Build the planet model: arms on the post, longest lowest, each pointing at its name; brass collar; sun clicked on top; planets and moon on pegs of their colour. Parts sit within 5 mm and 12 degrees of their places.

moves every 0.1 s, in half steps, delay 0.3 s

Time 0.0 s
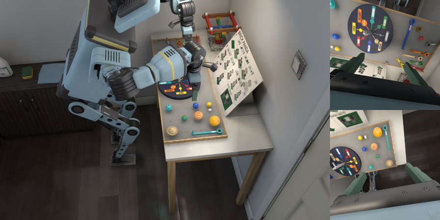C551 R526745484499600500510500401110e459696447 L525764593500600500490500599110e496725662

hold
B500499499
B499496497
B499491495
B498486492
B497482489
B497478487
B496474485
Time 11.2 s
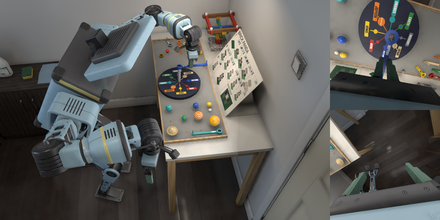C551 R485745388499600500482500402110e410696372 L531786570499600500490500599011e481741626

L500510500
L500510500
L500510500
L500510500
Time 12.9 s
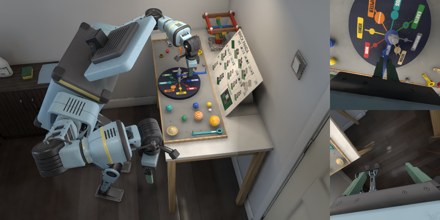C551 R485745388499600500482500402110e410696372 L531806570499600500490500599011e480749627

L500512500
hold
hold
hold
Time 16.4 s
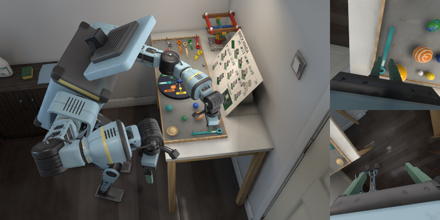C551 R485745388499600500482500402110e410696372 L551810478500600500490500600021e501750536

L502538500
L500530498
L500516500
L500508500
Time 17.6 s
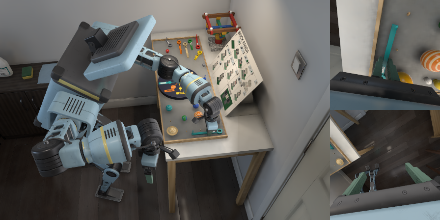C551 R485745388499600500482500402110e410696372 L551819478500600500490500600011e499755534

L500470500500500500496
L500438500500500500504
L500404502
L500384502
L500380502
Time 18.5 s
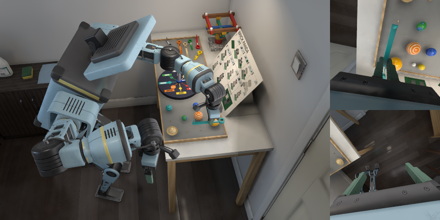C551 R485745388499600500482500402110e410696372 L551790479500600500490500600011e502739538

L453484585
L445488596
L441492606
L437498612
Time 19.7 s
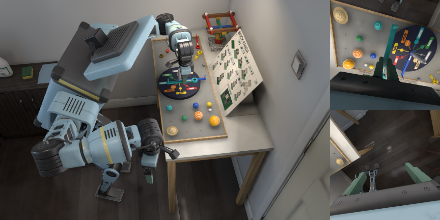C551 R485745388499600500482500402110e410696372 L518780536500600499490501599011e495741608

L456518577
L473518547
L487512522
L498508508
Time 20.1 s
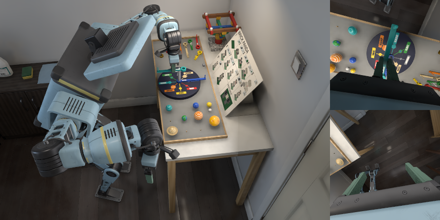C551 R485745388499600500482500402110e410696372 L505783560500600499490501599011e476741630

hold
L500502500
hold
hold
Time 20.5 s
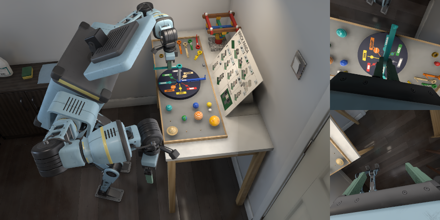C551 R485745388499600500482500402110e410696372 L501786567499600500490500599011e469742635

hold
L500502500
L500506500
L500508500
L500510500
L500510500
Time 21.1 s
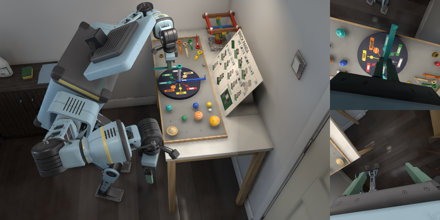C551 R485745388499600500482500402110e410696372 L501786566499600500490500599011e469742635

L500510500
L500510500
L500510500
L500510500
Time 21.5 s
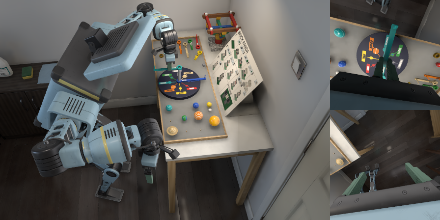C551 R485745388499600500482500402110e410696372 L501788566499600500490500599011e469743635

L500510500
hold
L500502500
hold
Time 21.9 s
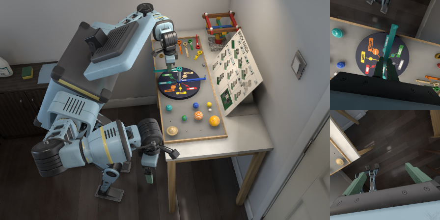C551 R485745388499600500482500402110e410696372 L501791567499600500490500599011e469743636

hold
L500520500
L498540500
L500554500
L500560500
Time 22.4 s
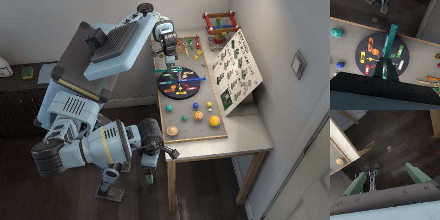C551 R485745388499600500482500402110e410696372 L501791567499600500490500599011e469744636

L500560500
L500556500
L500540500
L500524500500500498510
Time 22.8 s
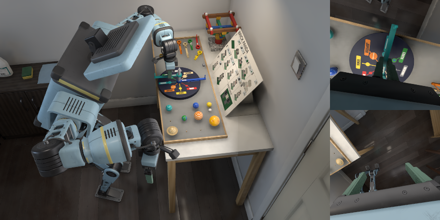C551 R485745388499600500482500402110e410696372 L501804567499600500490500599011e468747636

L500510500
hold
hold
hold
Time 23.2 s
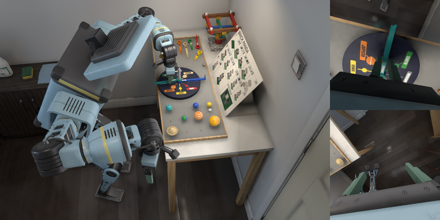C551 R485745388499600500482500402110e410696372 L501812567500600500490500599021e468750635

hold
L502480506500496500500
L507460518502488500500
L519460549502472500500
L530468581500454500500
L537478605500440502500
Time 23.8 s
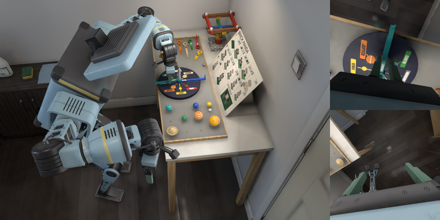C551 R485745388499600500482500402110e410696372 L501809568500600500487500599021e467750636

L543486615500434500500
L543492617500432500500
L543496617502432500500
L544500619502432500500
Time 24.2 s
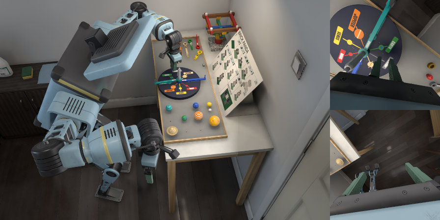C551 R485745388499600500482500402110e410696372 L508802586499600500452499588021e458745641

L544502619502432498500
L545508617502432498500
L543512615502432500500
L539518607502438500500
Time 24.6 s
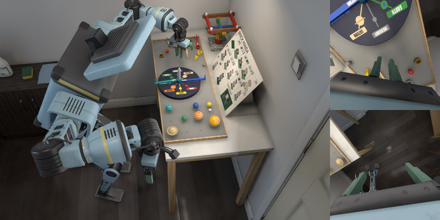C551 R485745388499600500482500402110e410696372 L518801613499600500414499551021e449742645

L535524593502446500500
Re498500500 L526524563502462498500e520502493
L515522534502480498500
L508514514502492498500
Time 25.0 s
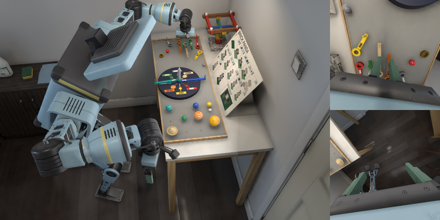C551 R485745388499600500482500402110e410696372 L526804637499600500400499504021e450743645

L502510504
L500504500500500500500
L500502500
hold
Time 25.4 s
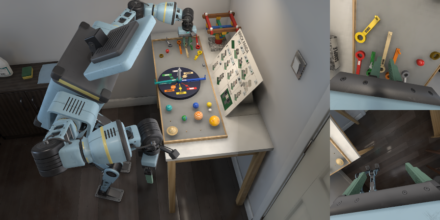C551 R485745388499600500482500402110e410696372 L529808644500600500401500489021e453743643

hold
L500516498
L500532498
L500540500
L500540500
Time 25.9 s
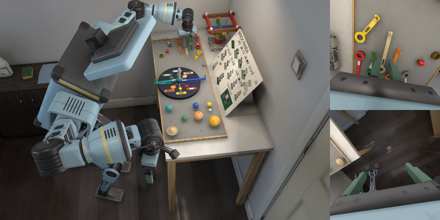C551 R485745388499600500482500402110e410696372 L529809645500600500401500489021e454744643

L500530498
L500518498
L500508500
hold
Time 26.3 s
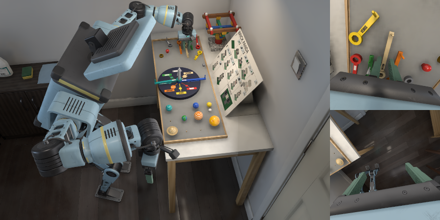C551 R485745388499600500482500402110e410696372 L529817644499600500401499489021e455745643

hold
L500500500498500500493
hold
L500500500500500500493
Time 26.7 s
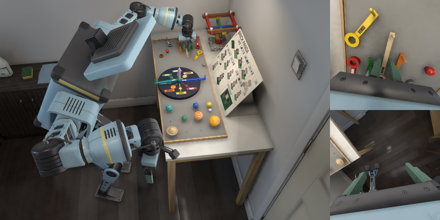C551 R485745388499600500482500402110e410696372 L529819644499600500401499489021e455746642

L500500500500500500495
L500500500500500500496
hold
L500500500500500500496
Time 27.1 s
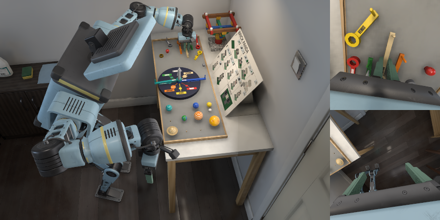C551 R485745388499600500482500402110e410696372 L529819644500600499401499489011e455746642

L500500500500500500504
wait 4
L500474500
L500442500
L500408500
L500386500
L500382500
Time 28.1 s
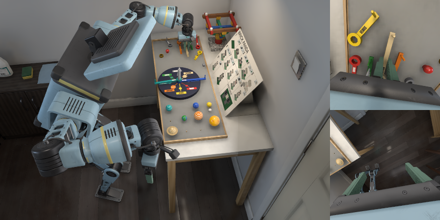C551 R485745388499600500482500402110e410696372 L529813644500600499401500489011e454745643

L500392496500498500500
L501422478500480500500
L497452458500458500500
L496472438502436502500
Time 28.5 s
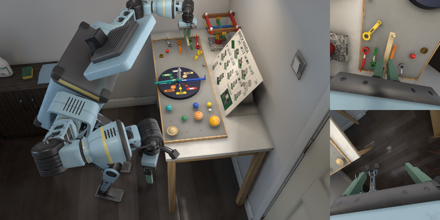C551 R485745388499600500482500402110e410696372 L529791644500600499401500489011e453742644

L494482426500422502500
L494490420500418500500
L492496420500416500500
L494498420500414500500e514498496
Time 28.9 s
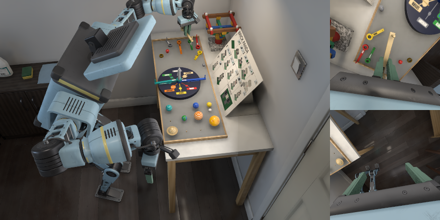C551 R485745388499600500482500402110e410696372 L528780631500600500415500447011e454740643

L494498420500414500500e518496493
L494500418500414500500e522498491
L494504418498414500500
L494506420498414500500
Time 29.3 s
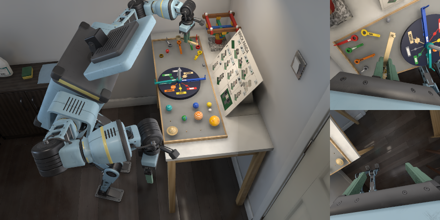C551 R485745388499600500482500402110e410696372 L527780616500600500457500410011e456740642

L492508420500414502500
L492510420500416502500
L494516424500418500500
L494518432500426500500
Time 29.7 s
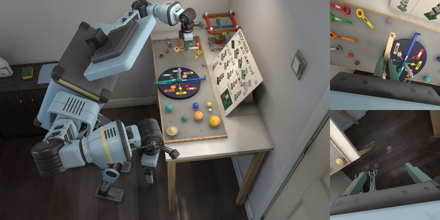C551 R485745388499600500482500402110e410696372 L526781596500600500528500404011e464741638

L495518450500446500500
L497516470500466500500
L498510486500484500500
L500506496
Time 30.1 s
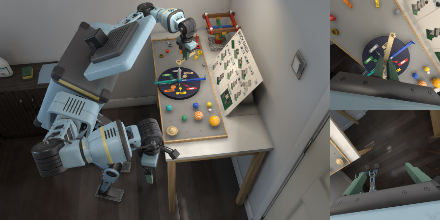C551 R485745388499600500482500402110e410696372 L524784582500600500570500429011e470742635

L500504500500498500500
hold
hold
hold
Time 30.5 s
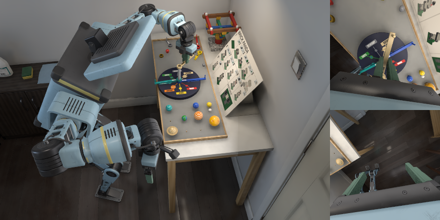C551 R485745388499600500482500402110e410696372 L524786579500600500578501437011e472743633

L500504502
L500506502500498500500
L500508500
L500510500
L500512500
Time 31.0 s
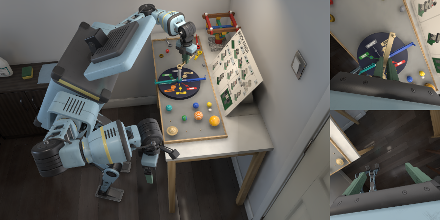C551 R485745388499600500482500402110e410696372 L524787579500600500578501437011e472743634

L500510500
L500510500
L500510500
L500508500e498494502
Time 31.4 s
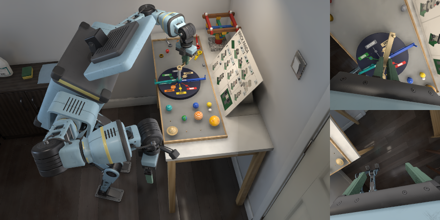C551 R485745388499600500482500402110e410696372 L524789580499600500578501438011e471744634

L500508500
hold
hold
hold
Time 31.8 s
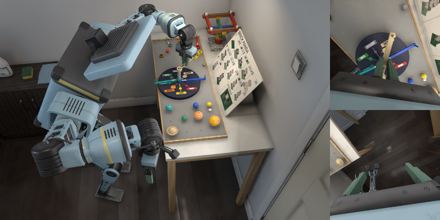C551 R485745388499600500482500402110e410696372 L524791579499600500578501438011e471744634

L502526500
L500552500
L500568500
L500568500
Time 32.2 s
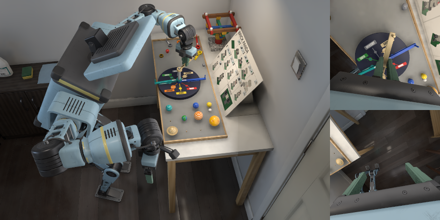C551 R485745388499600500482500402110e410696372 L524792579500600500578500438011e471744634

L500554500
L500534500500500498510
L500514500
hold
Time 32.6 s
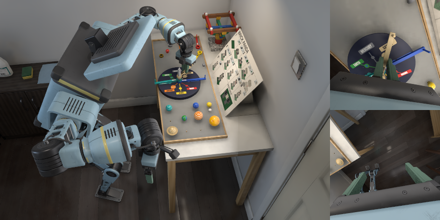C551 R485745388499600500482500402110e410696372 L524807579499600500578501438011e471749634

hold
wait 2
L500480504
L500462512500496502500
L499462542500488500500
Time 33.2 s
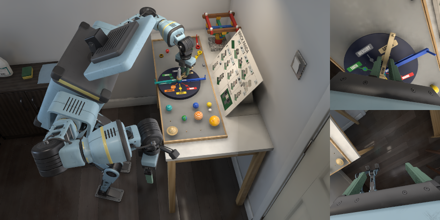C551 R485745388499600500482500402110e410696372 L524809579500600500578500438021e470749634

L496472574500478500500
L493480598500470500500
L493490612500468500500
L493498616500466500500
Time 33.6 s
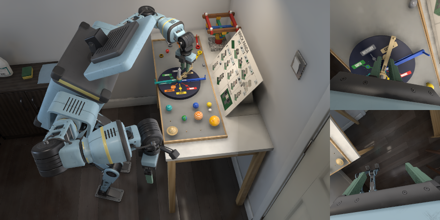C551 R485745388499600500482500402110e410696372 L524802586500600501582500443021e465746638

L493502614500466500500
L493506614500466500500
L493508614500466500500
L493512614500466500500
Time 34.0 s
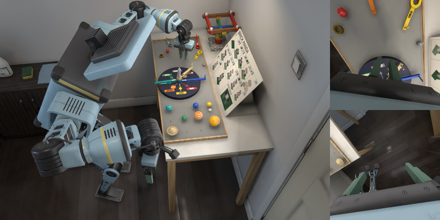C551 R485745388499600500482500402110e410696372 L522800607500600500593500462021e455743643

L493516612500468500500
L493520604500470500500
L493524590502474500500
L496524564502480500500
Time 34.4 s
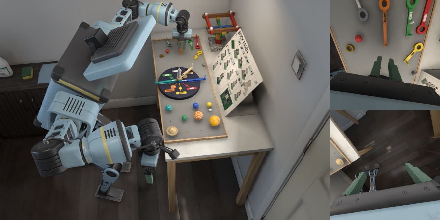C551 R485745388499600500482500402110e410696372 L521803636500600499600500491021e444741646

L499520538500488500500
L500512516
L500506504
L500504500
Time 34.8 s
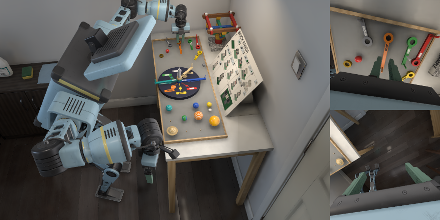C551 R485745388499600500482500402110e410696372 L519807652500600499600500508021e444741646

hold
hold
hold
L498514500502500500500
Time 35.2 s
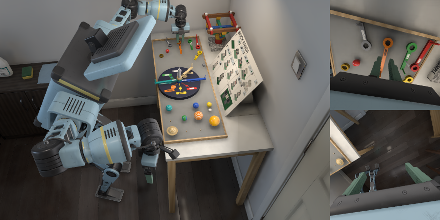C551 R485745388499600500482500402110e410696372 L519809654500600499600500510021e444741646

L498530500
L498540498502500500500
L500540498
L500530500
L500518500
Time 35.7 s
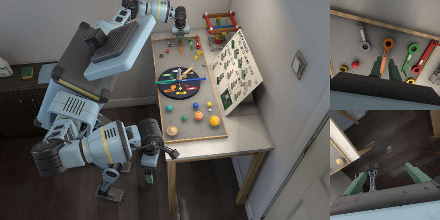C551 R485745388499600500482500402110e410696372 L519812654500600500600500510021e445742646

L500508500
hold
L500502500500500500493
hold
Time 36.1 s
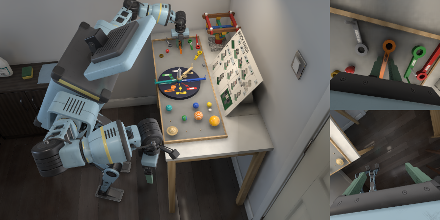C551 R485745388499600500482500402110e410696372 L519819654500600501600500510021e446743646

L498502500500500500493
L498502500500500500495
hold
L500500500500500500496
